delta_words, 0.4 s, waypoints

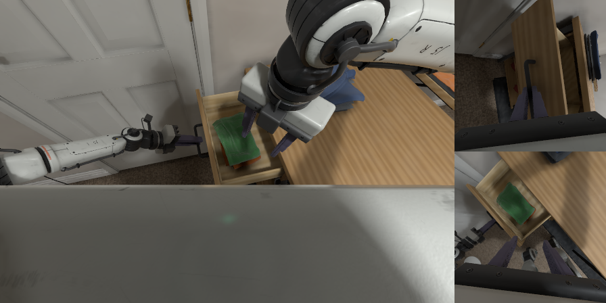R 77 332 198, -4 99 12, 80 10 -59, 69. L -123 623 370, 71 61 34, 60 -78 15, 12. Base. Head 0 63. Camera 1320, 0 89 46, 100 0 0

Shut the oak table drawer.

R right 2 away 1 tipaway 0 L right 165 down 1 away 39 tipaway 0 close 6 B500500499 E500500
